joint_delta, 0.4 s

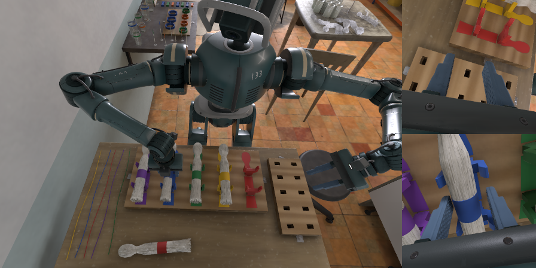R joints 108 59 -116 126 -88 77 -116, 359 -229 66, -1 1 -100, -1 100 1, 46. L joints 87 79 -81 109 -51 70 -59, 411 249 177, 6 -70 -71, -100 -9 0, 39. Torso joints 399. Base. Camera 655 -118 771, -56 0 -83, -3 100 2

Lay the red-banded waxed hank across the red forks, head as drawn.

R520504517502528524495500
